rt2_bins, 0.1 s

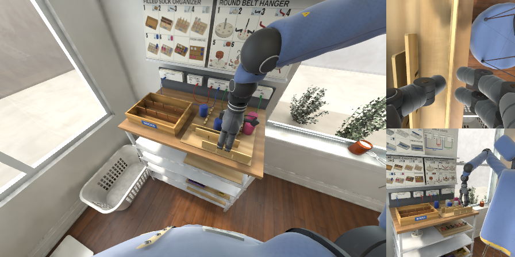R 469 -144 98, -5 2 -100, -92 39 6, 12, tips 0 -18 176, 15 17 178, -15 17 178. Camera 135 -5 547, 68 0 -73, 0 -100 0

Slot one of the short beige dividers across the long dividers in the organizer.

0 128 128 125 128 128 128 235 128 128 128 128 128 128 128 128 128
